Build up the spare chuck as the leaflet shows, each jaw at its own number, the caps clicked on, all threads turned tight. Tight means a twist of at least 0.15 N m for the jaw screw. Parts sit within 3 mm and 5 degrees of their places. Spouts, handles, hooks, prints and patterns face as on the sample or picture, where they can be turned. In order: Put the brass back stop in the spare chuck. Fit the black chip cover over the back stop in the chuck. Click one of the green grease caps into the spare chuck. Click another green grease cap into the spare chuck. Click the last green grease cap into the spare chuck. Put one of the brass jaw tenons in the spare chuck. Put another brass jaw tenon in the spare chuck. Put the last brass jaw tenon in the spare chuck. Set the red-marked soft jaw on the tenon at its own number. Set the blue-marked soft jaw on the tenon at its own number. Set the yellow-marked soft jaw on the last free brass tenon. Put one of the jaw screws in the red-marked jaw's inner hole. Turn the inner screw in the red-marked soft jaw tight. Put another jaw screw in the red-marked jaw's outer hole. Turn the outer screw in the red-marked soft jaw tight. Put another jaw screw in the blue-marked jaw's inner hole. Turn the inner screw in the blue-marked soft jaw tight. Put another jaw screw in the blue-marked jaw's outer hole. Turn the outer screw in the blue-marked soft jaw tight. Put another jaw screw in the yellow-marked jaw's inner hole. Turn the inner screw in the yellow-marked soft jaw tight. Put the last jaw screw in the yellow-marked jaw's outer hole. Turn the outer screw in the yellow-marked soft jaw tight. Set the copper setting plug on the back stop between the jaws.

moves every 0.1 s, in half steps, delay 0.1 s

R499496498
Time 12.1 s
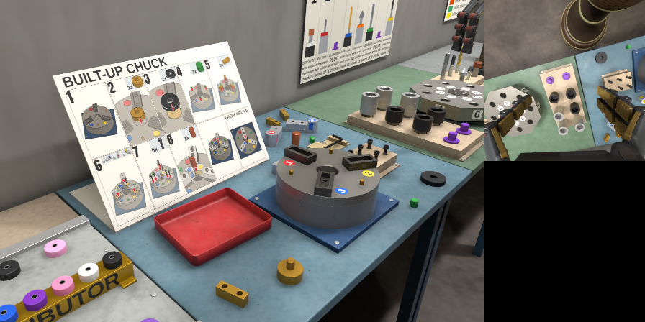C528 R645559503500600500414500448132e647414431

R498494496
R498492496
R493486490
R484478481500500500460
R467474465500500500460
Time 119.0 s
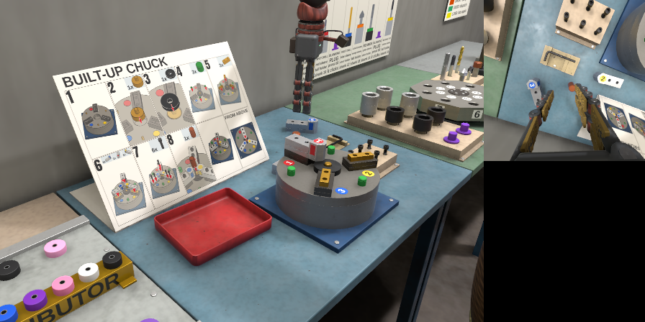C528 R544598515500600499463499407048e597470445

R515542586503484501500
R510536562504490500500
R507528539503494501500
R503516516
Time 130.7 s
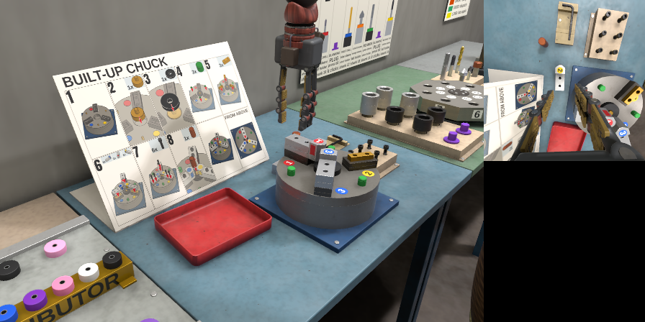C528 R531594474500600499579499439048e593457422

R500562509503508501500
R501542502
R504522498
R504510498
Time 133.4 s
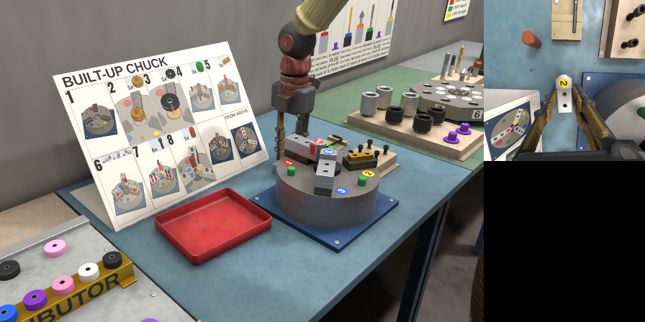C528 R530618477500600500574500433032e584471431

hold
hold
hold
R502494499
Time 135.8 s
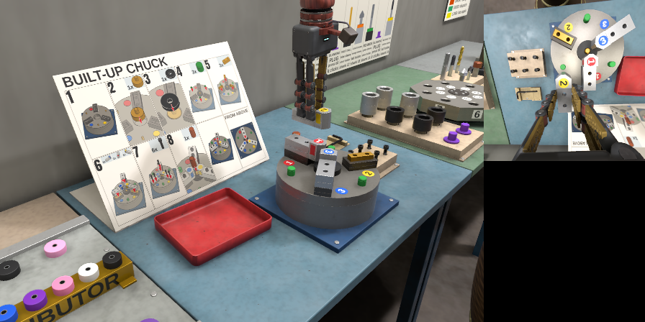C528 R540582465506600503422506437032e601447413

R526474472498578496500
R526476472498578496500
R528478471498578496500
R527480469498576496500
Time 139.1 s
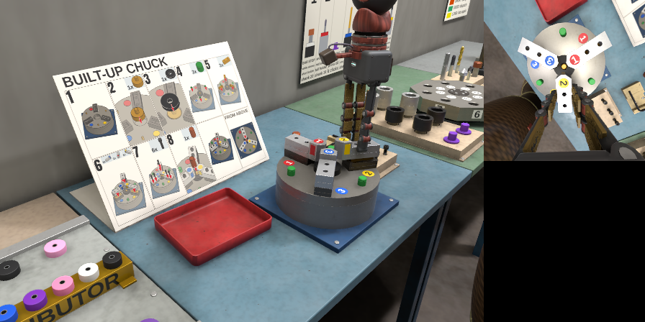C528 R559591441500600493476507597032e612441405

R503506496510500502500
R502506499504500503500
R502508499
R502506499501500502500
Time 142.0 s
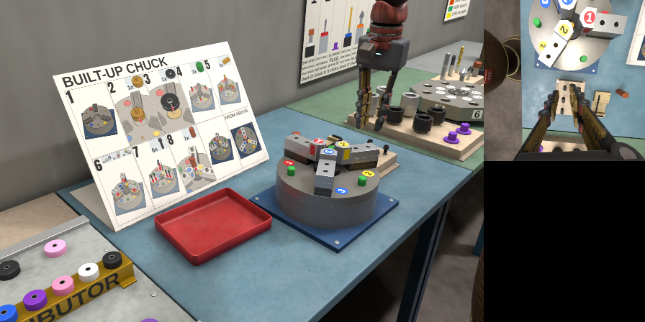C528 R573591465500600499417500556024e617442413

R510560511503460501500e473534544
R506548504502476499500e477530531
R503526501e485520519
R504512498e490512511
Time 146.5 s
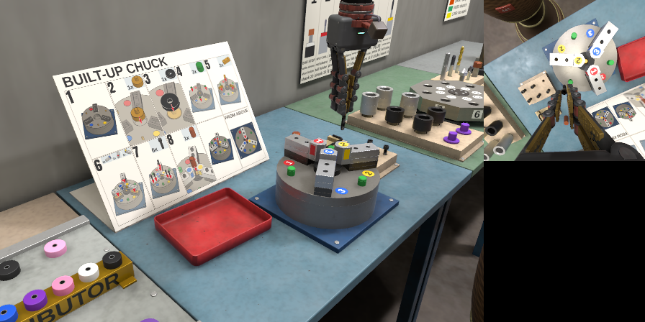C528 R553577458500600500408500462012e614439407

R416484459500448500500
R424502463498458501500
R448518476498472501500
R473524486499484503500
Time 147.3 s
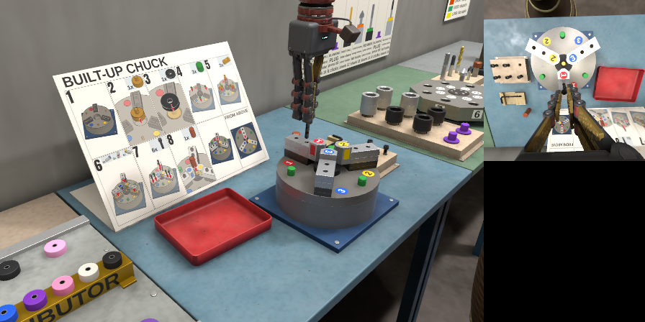C528 R534579449500600500429500430012e603443405

R502498499
hold
hold
hold
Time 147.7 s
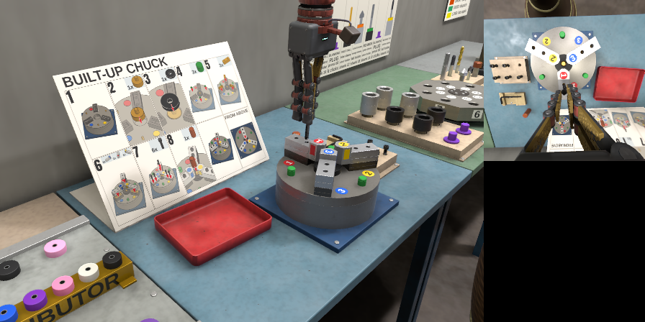C528 R533579449500600500429500430012e602443405

R504498500
R504502500
R502506499502498499500
R502508499
R502508499
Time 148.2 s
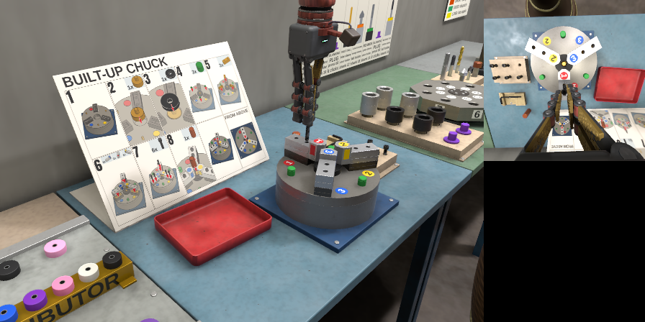C528 R534580449500600500429501429012e602443405

R504508498
R504508498
R504508498
R502508499
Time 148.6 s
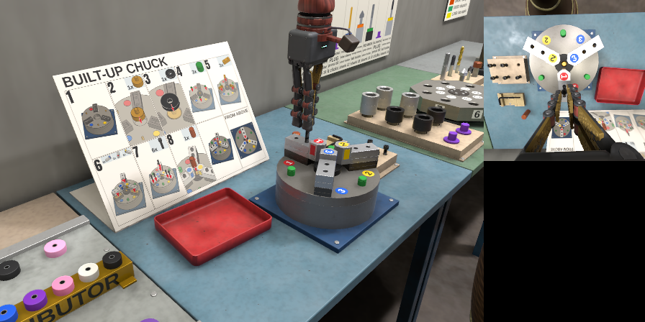C528 R534583449501600501429501429012e601444406

R503508501
R503508501
R503508501
R502508499
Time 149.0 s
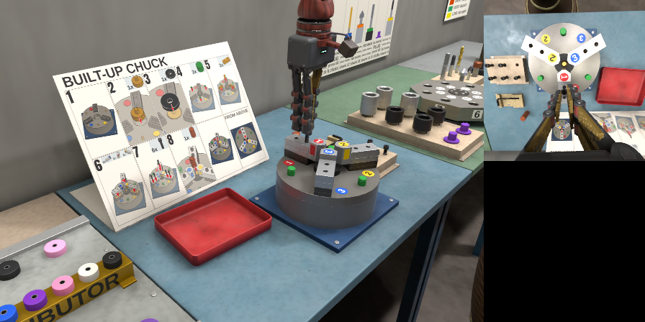C528 R534585449500600501429501429012e600445407

R504510498
R504510498
R504508498
R502508499
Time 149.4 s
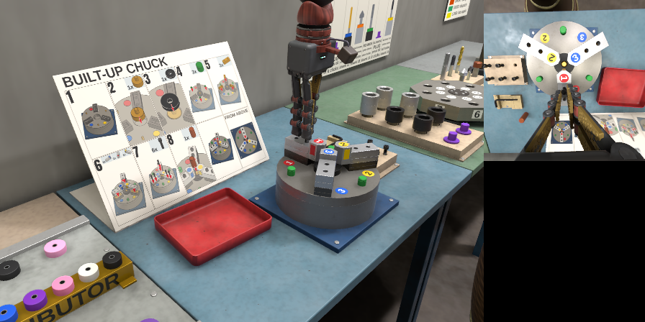C528 R534588449501600501429501429012e598446407

R502508499
R504508498
R504508498
R502506499
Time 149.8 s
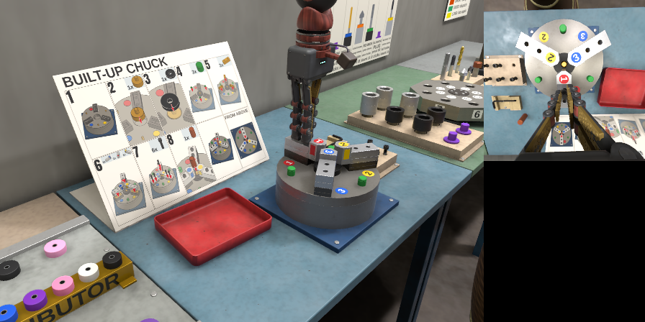C528 R534590449500600501429501429012e597448408

R502496499
hold
hold
hold
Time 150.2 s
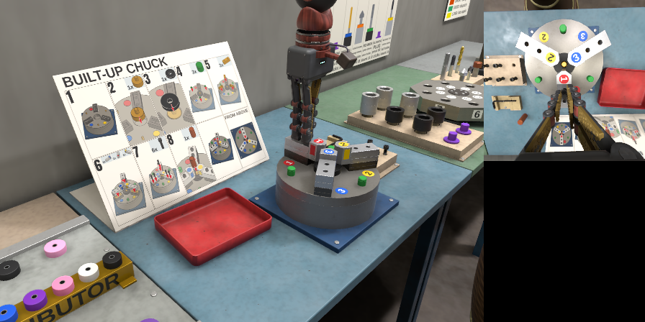C528 R534590449501600501429501429012e597448408

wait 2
R503498501500520500505
R504500500500542500500
R505500502500568500500
R507500501501586502500
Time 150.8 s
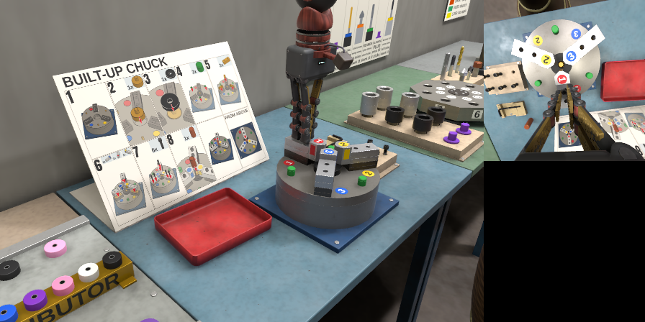C528 R534590449501600501418501443012e597448408

R507500501501598502500
R507500501500594500510
R504498500498566501505
R504494500499532503500
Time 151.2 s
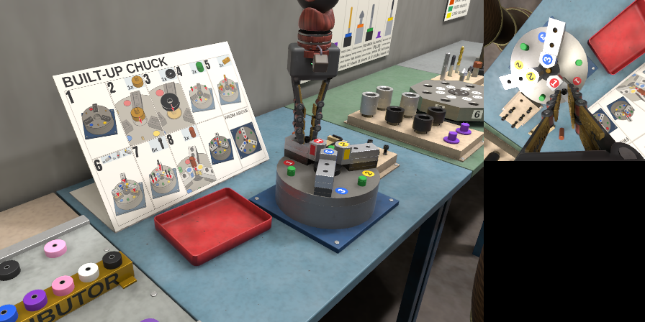C528 R535590449501600500400501503019e598448408

hold
R504492500500492500500
R502496499500450500500
R497500499500404500500
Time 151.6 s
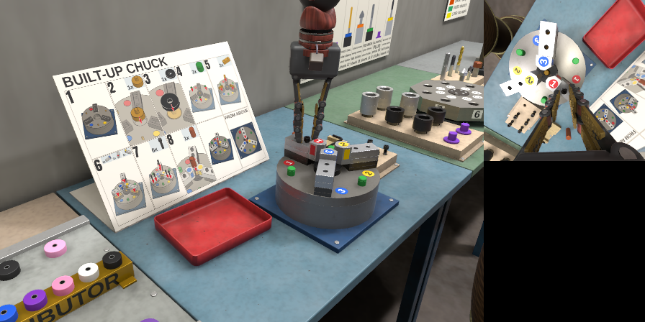C528 R535590450500600500400500506018e598447408

R496500497500378500500
R496498495500378500492
R498496496501418502500
R501498497501470502500
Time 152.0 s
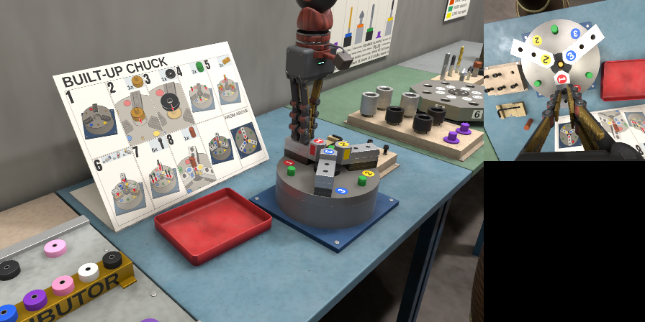C528 R534590449500600500426500433013e597448408

R504498500500540500500
R508496503500594500496
R508496503500624500500
R509496500500620500510
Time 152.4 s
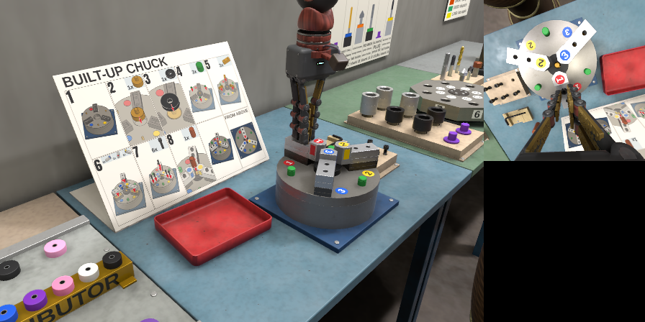C528 R534590449500600500407500463012e598448408

R506496499500582500505
R504494498500530500500
R499496498500460500500
R497496499500406500500
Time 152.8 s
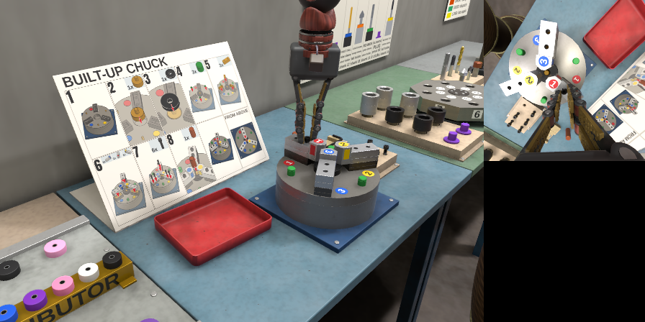C528 R535590449500600500400500506015e598448408

R496498497500376500500
R496498497501378502492
R499498498501418502500
R502496499500470500500
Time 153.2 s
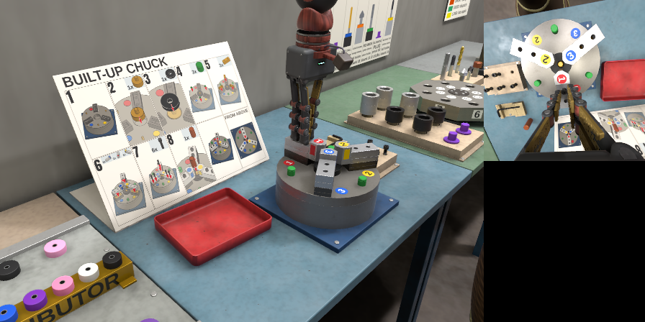C528 R534590449500600500426500433013e598448408

R504496500500540500500
R508496503500594500500
R508496503500624500496
R509494500500622500510
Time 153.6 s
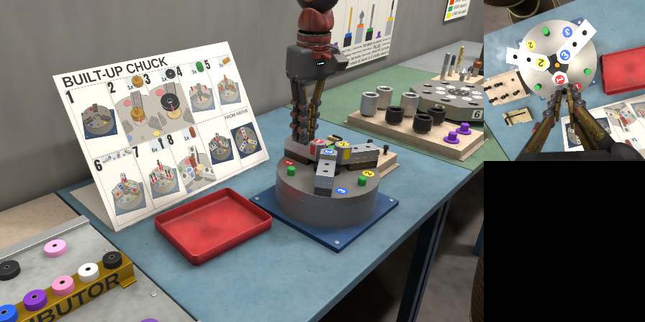C528 R534590449500600500407500462012e598448408

R506494499500582500505
R504494498500530500500
R499494498500460500500
R497496499500406500500
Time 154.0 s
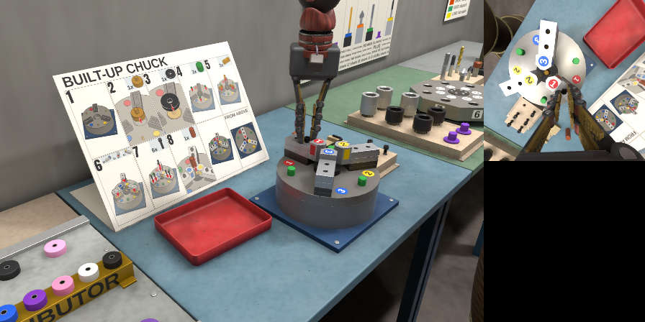C528 R535590450500600500400500506016e598448408

R496500497500376500500
R496500497500378500492
R499498498501418502500
R502496499501470502500
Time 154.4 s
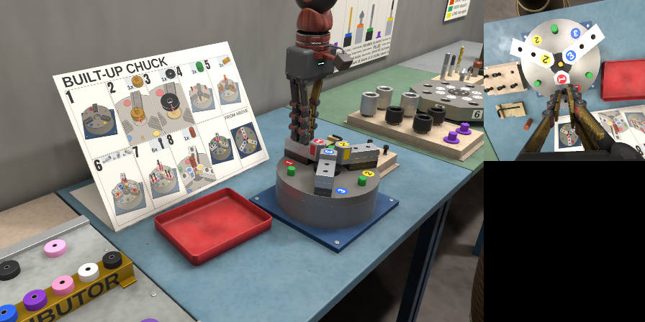C528 R534590449500600500426500433013e597448408

R504496500500540500500
R506494504500594500500
R508494503500624500496
R509494500500622500510
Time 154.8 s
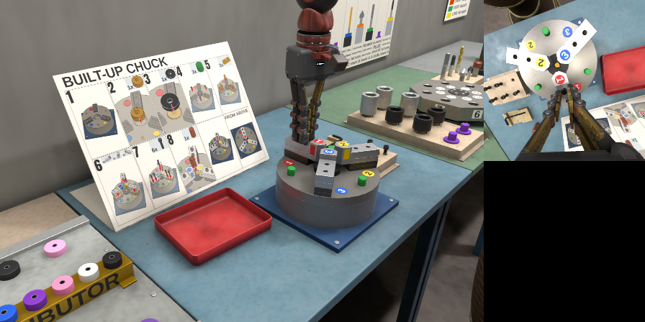C528 R534591449500600500407500462012e598448408

R506494499500582500505
R504492498500530500500
R499494498500460500500
R497496499500406500500
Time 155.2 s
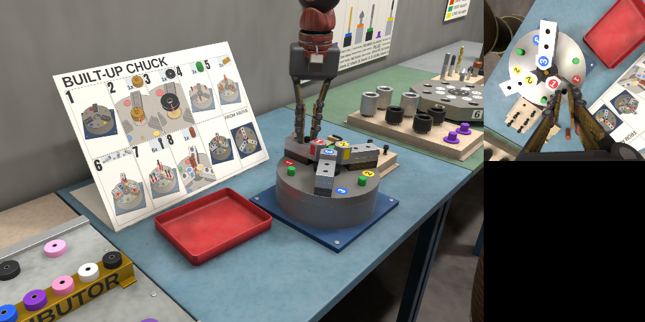C528 R535590450500600500400500506017e598448408

R496500497500376500500
R496498497501378502492
R499498498501418502500
R502496499500470500500
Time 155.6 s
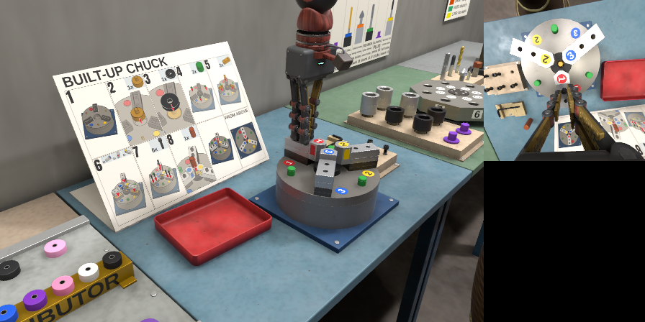C528 R534590449500600500426500433013e598448408

R504496500500540500500
R508496503500594500500
R510496502500624500496
R509494500500622500510
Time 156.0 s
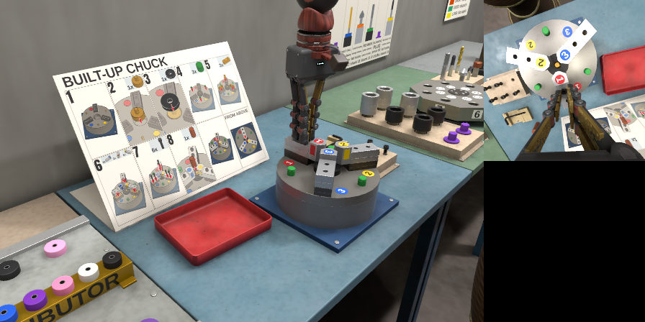C528 R534590450500600500407500462012e598448408

R506494499500582500505
R504494498500530500500
R499494498500460500500
R497496499500406500500
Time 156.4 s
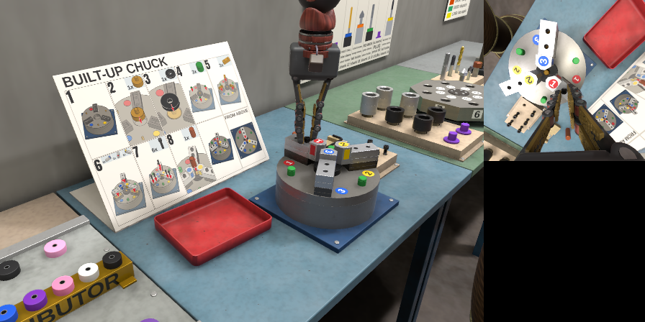C528 R535590450500600500400500506016e598448408

R496500497500376500500
R496500497500378500488
R498498496500418500500
R502496499500470500500
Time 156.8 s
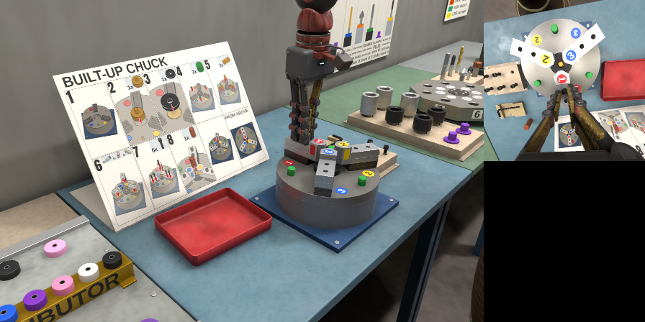C528 R533591449500600500426500433013e598448408

R504496500500540500500
R508496503500594500500
R510494502501624502496
R509494500501622502510
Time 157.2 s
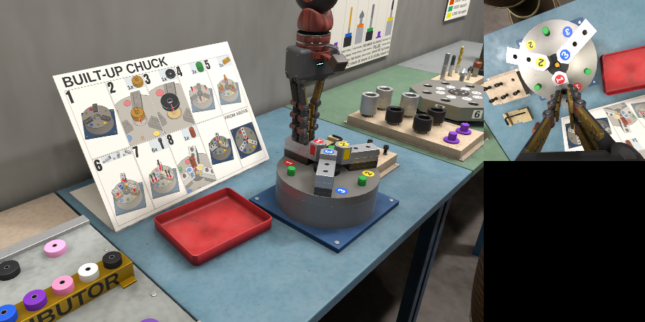C528 R534591450500600500407500462012e598448408

R506494499500582500505
R502494499500530500500
R499494498500460500500
R496494500500406500500
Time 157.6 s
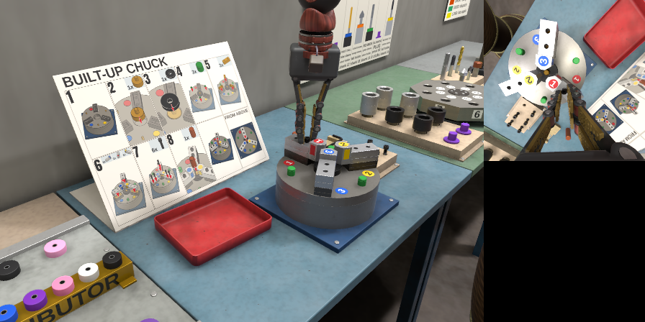C528 R535590450500600500400500506013e598448408

R496498497500376500500
R496500497500378500492
R500498496500418500500
R502496499500470500500
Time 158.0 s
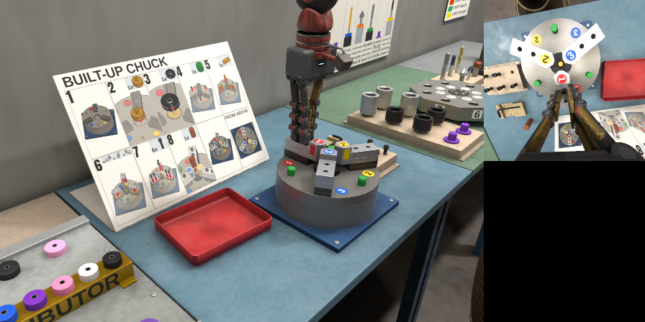C528 R533591449500600500426500433013e598448408

R504494500500540500500
R508494503500594500496
R510494502500622500500
R509494500500620500500
